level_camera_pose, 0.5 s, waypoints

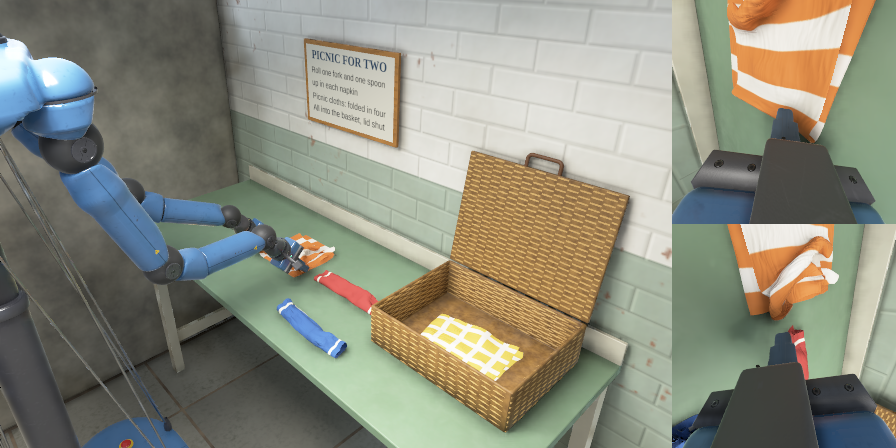R -130 899 1406, 44 77 47, 53 -64 55, 0. L -256 931 1597, 50 77 41, -59 64 -49, 0. Base. Camera 1772, -1 47 88, 100 3 0
R468725602544577547553436555000 L436733649550577541441564451000 B500500500

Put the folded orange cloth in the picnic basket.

R462720612544577547553436555003 L436733649549577541441564451002
